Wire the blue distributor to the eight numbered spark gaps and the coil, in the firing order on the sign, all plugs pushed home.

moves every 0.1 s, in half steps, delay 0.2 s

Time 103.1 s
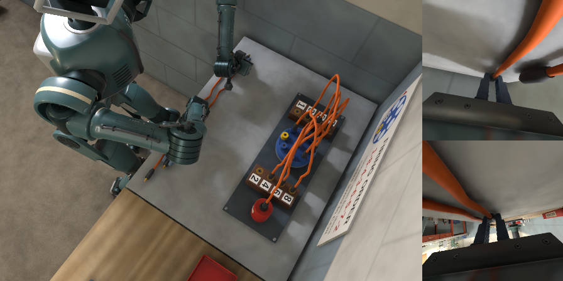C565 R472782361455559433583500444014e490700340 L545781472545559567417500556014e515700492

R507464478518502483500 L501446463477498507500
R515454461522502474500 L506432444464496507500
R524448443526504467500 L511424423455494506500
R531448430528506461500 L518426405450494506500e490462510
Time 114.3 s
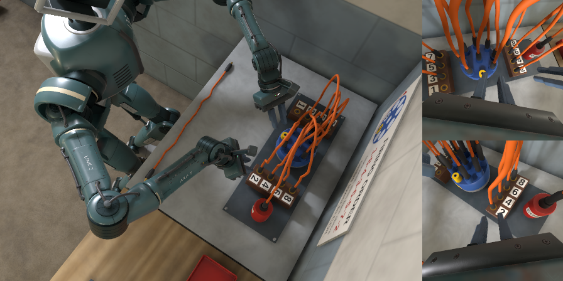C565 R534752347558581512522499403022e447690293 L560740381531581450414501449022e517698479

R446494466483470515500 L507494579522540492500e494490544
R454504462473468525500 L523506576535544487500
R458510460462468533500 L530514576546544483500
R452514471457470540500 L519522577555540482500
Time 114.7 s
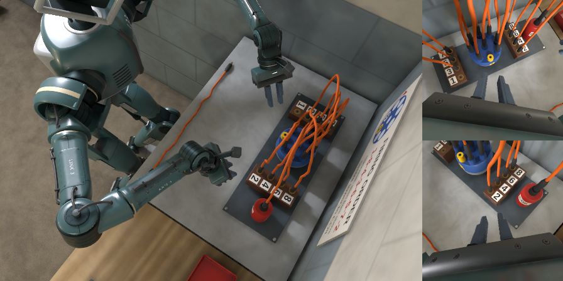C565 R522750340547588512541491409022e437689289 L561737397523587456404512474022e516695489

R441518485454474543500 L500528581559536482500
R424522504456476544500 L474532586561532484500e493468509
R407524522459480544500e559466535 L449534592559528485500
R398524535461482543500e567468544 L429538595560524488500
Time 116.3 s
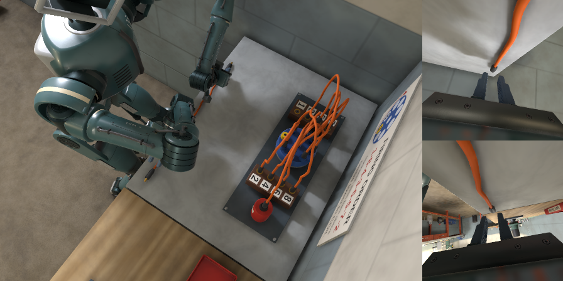C565 R462775357458559431585500448022e488697335 L523775454543558569415501552022e517699475

R503500500
hold
R498504493 L502504504
R493510487500502500500 L507508511499500502500e499498504
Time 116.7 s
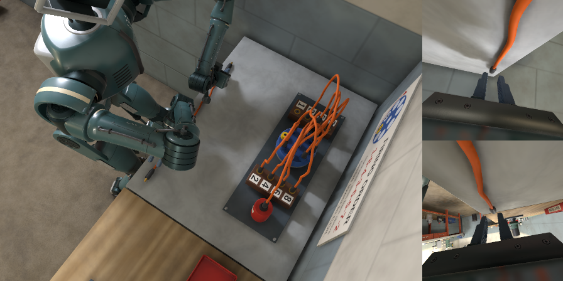C565 R462775357458559431585500448022e488697335 L523775454543558569415501552022e517700474

R489516479 L513514520e500494513
R486520472 L516520525e499504517
R485522473 L516522525e499510517
R486520479 L514518521500500503500e499508517
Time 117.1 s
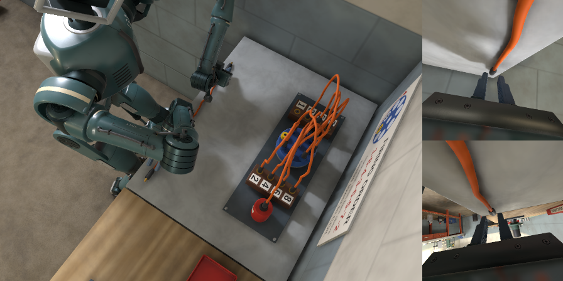C565 R460778353457559431585500447022e487698332 L525778458542559569415500552022e517699477

R489514484 L511512516e500500510
R493510489 L504512511e499506507
R498506493 L504506505e500500503
Le500498500
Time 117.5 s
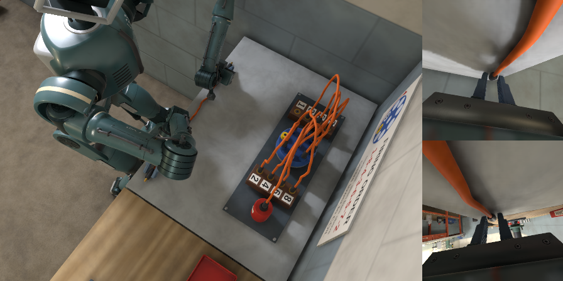C565 R458782349458559431585500447022e486700330 L527781462541559569415499552022e517700480

L502502501
R498504499
R498504499502502501478 L500502500500500500478
hold
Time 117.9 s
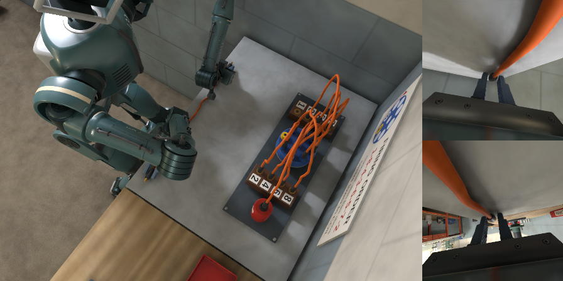C565 R458782349458559431585500447022e486700330 L527781462542559569415499552022e517700480

hold
hold
R494504501502500501500
R494502501 L499500502
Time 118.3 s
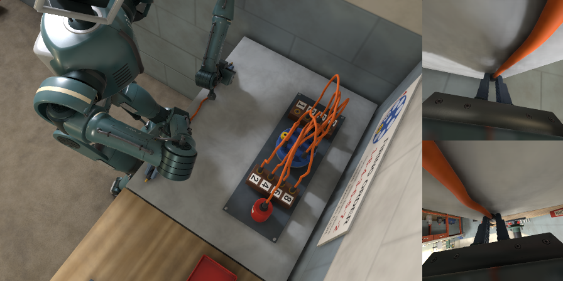C565 R458782349457559431585499447014e486700330 L528781462542559569415500552014e517700479

R496500502 L499498502499500502500
R502486501505500496500 L502488497493500502500
R512464501511500489500 L509474492486500505500
R528442499519502479500 L523460483475498509500
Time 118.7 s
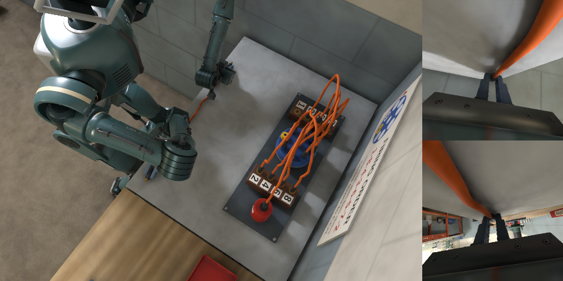C565 R458781349458560432585500447014e485699329 L528780462542561568415500552014e517699481

R549426495524504468500 L539448472464498510500
R570422488526506460500 L558444461454496510500
R587422482527508452500 L575444449449494511500
R601432477527510452500 L588450442449492511500
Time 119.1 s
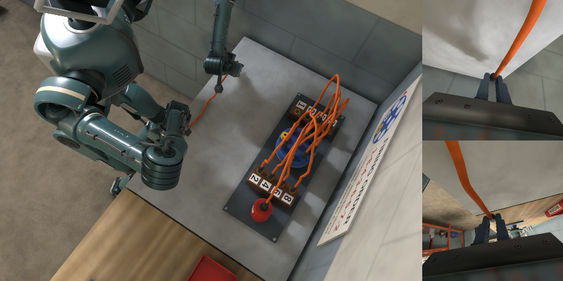C565 R468766348472579445582490444014e474682316 L536770456536578551414507550014e514690493

R613440478527512452500e414468441 L596456438449492511500
R622446483527516452500e433484459 L600462436449490511500
R624450490528518454500e454496472 L599466435450488509500
R628452501530520455500e473502482 L596468435449486511500
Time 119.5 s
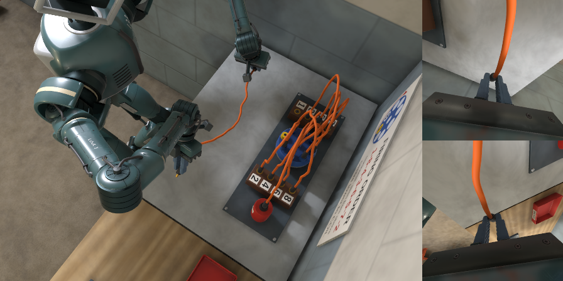C565 R492752344498593464570476433014e456674303 L556760444526594520409517539014e512690499

R627458512531522456500e492508491 L588470442449484514500
R624462535533526454500e509506502 L577474453448482518500
R614468555537528455500e523504513 L558480464447480520500
R603474579537528458500 L538484477449478521500
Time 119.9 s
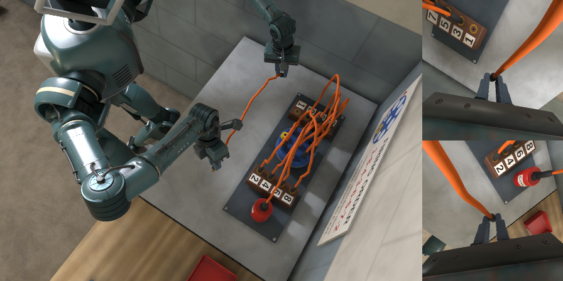C565 R519742347525596485549474417014e454675301 L575753432516598485404519521014e515695494

R592478597538530461500 L521486489451478521500
R579486601536534467500 L511490496457476520500
R570492599531538473500e561500555 L507494498464474517500
R566500581523538480500 L504500488475474513500
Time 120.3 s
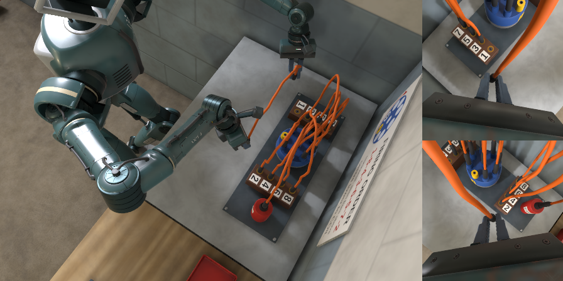C565 R539737365550587501523488403014e463676307 L581750429508588453400508499014e514702496

R564508557515534487500 L507508475484476508500e502508501
R564518532508526493500 L509520456492482504500
R566528513502516497500 L511526440496488502500
R566534500 L512534436
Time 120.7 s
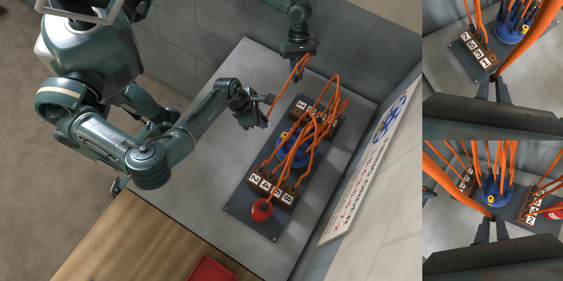C565 R553738378559581498498499400014e475678320 L583751424511581442402500482014e514705497

R561538496500502500500e530528530 L514536440
R551536496e525522530 L511534450501500498500
R541530499 L508530461
R526522500 L505524474
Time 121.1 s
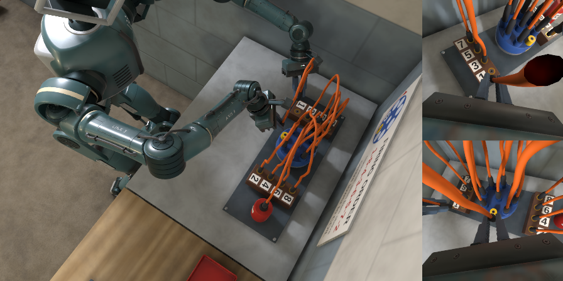C565 R566745378559581497495500400014e482683327 L585759411512581442402500479014e517709485

R514512501 L502514484
R506506499 L501504493
R503502500
hold
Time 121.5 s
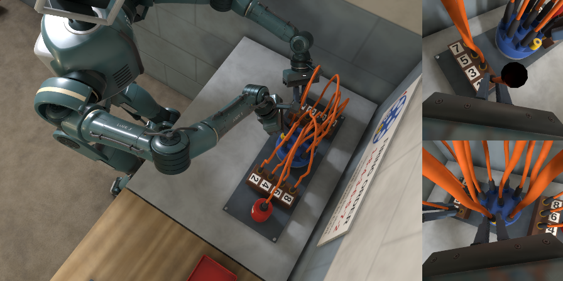C565 R570748378559581497495500400014e484686330 L586762407512581442402500479014e517711480

L500500500
hold
R499504502 L500502500509500502500
R497510500 L500504500519500505500
R498516499 L501508498522500504500
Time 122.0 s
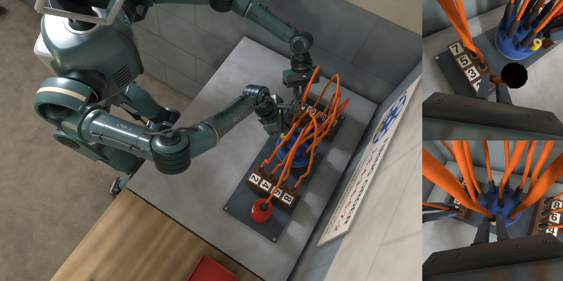C565 R570749378559581497495500400014e484686330 L586763407512582444402500479014e517710478

R498518499 L500512500518500503500
R498522499 L499518502510500503500
R497526500500500503500 L499524502506500502500
R497532500501500506500 L498534503503500502500
